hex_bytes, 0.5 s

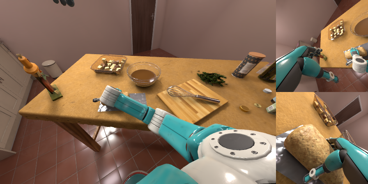R -122 371 317, -9 99 14, -4 -14 99, 63, tips 10 -19 75, 14 73 80, 3 73 81, -8 71 79, -19 69 67. L -117 1 217, 0 100 0, 52 0 -86, 63, tips 10 8 81, 14 -69 82, 3 -70 83, -8 -70 80, -19 -69 68. Camera 405, 0 71 70, 100 0 0

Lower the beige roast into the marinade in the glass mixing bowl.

8008008008008008002DB7F49008337FB7188267FF74A8167FF7AE8148007C3818800800800800800800000800800800800800800800800800800800800800800800
